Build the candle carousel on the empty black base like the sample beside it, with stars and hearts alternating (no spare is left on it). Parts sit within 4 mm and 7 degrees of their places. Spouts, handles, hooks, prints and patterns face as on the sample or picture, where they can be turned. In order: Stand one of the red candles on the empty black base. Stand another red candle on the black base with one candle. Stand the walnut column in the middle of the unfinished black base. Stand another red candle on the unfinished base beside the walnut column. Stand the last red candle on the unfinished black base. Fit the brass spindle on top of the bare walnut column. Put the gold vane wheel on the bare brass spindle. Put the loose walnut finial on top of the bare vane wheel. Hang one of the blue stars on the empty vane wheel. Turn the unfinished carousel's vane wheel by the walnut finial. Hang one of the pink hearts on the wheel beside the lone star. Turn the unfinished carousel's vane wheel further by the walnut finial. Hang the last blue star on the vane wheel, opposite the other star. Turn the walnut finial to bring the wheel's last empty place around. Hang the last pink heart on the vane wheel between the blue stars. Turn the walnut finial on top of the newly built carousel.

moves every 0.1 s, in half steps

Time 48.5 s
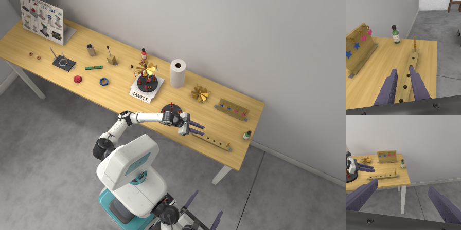C566 R551809281551552568576509436128e520835191 L561881392581557492490500400030e440877410

L592520457500510497500
L590524458499510499500
L589526460499510499500
L589530460500510500500
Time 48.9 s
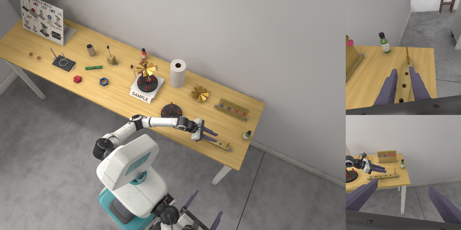C566 R551809281551552568576509436128e520835191 L581886382581557485482500402030e458874403

L584532464499508499500
L570534472500506497500
L553534483500504497500
L537528492
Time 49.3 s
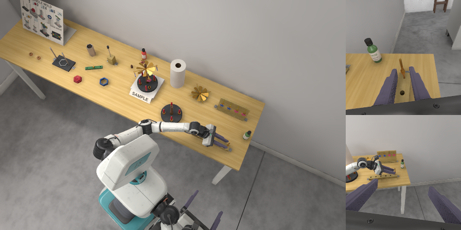C566 R551809281551552568576509436128e520835191 L597893375580557480476500403030e470871394

L524522499
L511512500
hold
L501502501
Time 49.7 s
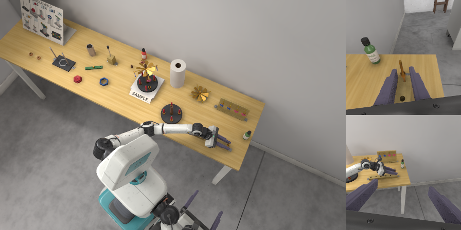C566 R551809281551552568576509436128e520835191 L601896374580557480476500403030e473870391

hold
hold
L499500501500500500476
hold
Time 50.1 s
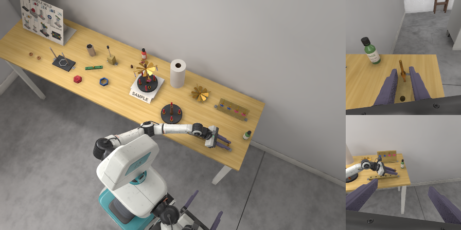C566 R551809281551552568576509436128e520835191 L601896375580557480476500403030e473870391

hold
hold
hold
hold
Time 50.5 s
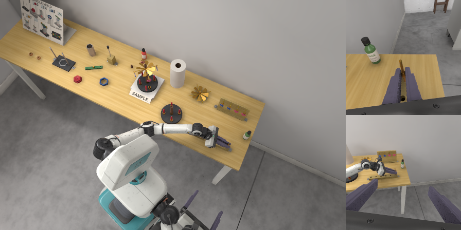C566 R551809281551552568576509436128e520835191 L601896375580557480476500403011e473870391

L500496500
L500480500
L499462501
L491454505500498500500
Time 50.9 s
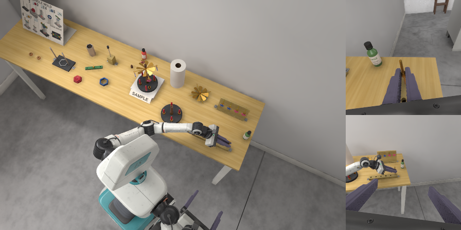C566 R551809281551552568576509436128e520835191 L600891375580557480476500403011e473869392

L480456514500496500500
L458456529499492501500
L437458544499488501500
L425462552500486500500
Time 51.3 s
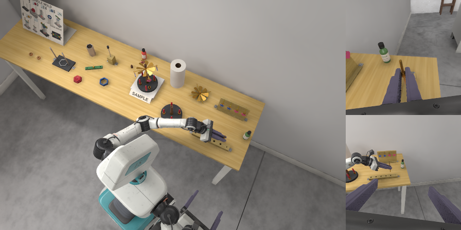C566 R551809281551552568576510436128e520835191 L589881382581557487484500401011e466868400

L421466556500486500500e438514542
L418470556499486501500e437512538
L417472557499486501500e435508537
L417474557500486500500
